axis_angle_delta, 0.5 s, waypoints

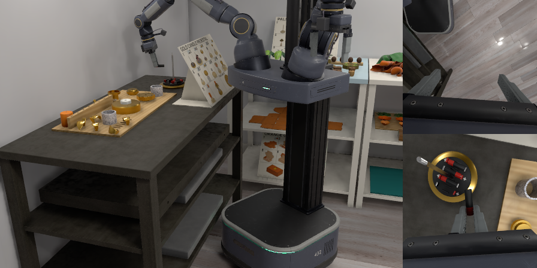R 237 -668 128, -17 16 -97, 68 74 0, 13. L 311 439 328, 0 0 -100, 9 100 0, 110. Base. Camera 1411 1241 581, -57 -74 -35, -79 61 -3

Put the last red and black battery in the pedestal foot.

right position: -4.6 -2.8 -5.0; rotation: 0.00 -0.01 1.00 47.0; gripper: 0.8
left position: 0.0 0.0 0.0
base: 0.0 0.0 0.0
